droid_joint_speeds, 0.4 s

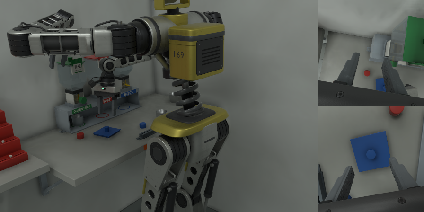R joints 68 8 -92 81 75 -74 -33, 406 60 97, -6 16 -99, 96 29 -1, 64. L joints 91 51 -82 110 69 -84 61, 514 210 326, 47 2 -88, 5 -100 0, 42. Torso joints 459. Base. Camera -812 870 610, 70 -64 -32, -69 -73 -4

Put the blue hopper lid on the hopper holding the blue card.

[-0.02, -0.02, -0.02, -0.03, -0.02, 0.02, -0.01, 0.42, -0.34, 0.17, -0.13, 0.11, -0.37, 0.32, 0.06, 0.62, 0.001, 0.000, 0.000, 0.000]
